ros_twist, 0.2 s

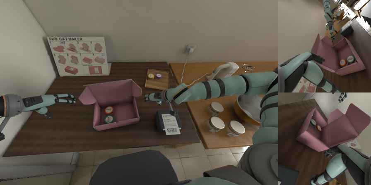R 425 -164 107, 23 -9 -97, 51 86 4, 72, tips 13 -3 104, 18 81 105, 3 82 105. L 388 248 232, 20 -8 -98, -48 86 -17, 81, tips 13 10 103, 17 -87 105, 3 -90 105. Base. Head -11 43. Camera 154 -16 581, 59 -14 -79, -19 -98 3

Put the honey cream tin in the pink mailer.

right_twist: {linear: {x: 0.173, y: -0.144, z: -0.024}, angular: {x: -0.07, y: -0.07, z: -0.30}}
right_gripper: {position: 0.072}
right_thumb: {thumb_x: 0.000, thumb_y: 0.000, thumb_z: 0.000}
right_index: {index_x: 0.000, index_y: 0.000, index_z: 0.000}
right_middle: {middle_x: 0.000, middle_y: 0.000, middle_z: 0.000}
left_twist: {linear: {x: 0.000, y: 0.000, z: 0.000}, angular: {x: 0.00, y: 0.00, z: 0.00}}
left_gripper: {position: 0.080}
left_thumb: {thumb_x: 0.000, thumb_y: 0.000, thumb_z: 0.000}
left_index: {index_x: 0.000, index_y: 0.000, index_z: 0.000}
left_middle: {middle_x: 0.000, middle_y: 0.000, middle_z: 0.000}
cmd_vel: {linear: {x: 0.000, y: 0.000}, angular: {z: 0.00}}
head: {pan: 0.00, tilt: 0.00}
